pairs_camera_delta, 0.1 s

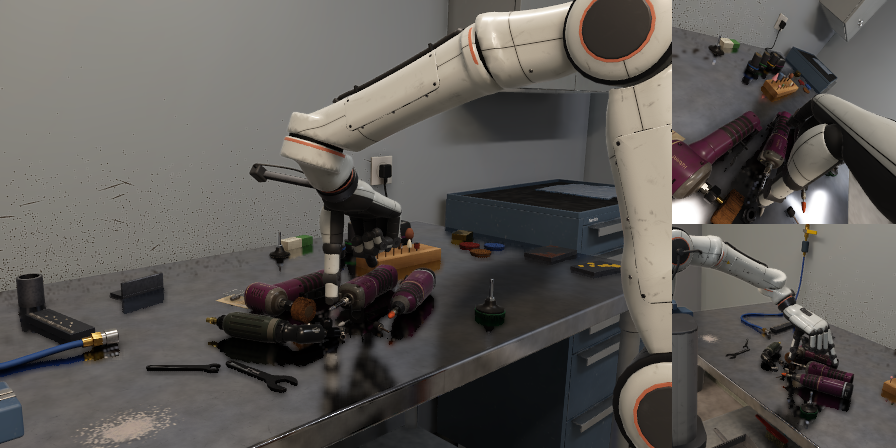R 31 86 1043, 6 94 32, 46 -31 83, 97, tips 21 -16 175, 22 144 178, 9 62 105, -14 57 94, -30 56 84. Camera 347, 1 -98 -19

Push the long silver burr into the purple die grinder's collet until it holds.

position x=-2 y=+2 z=-3 thumb thumb_x=+0 thumb_y=+0 thumb_z=+1 index index_x=+0 index_y=+4 index_z=-1 middle middle_x=+0 middle_y=+0 middle_z=+0 ring ring_x=+0 ring_y=+0 ring_z=+0 little little_x=+0 little_y=+0 little_z=+0
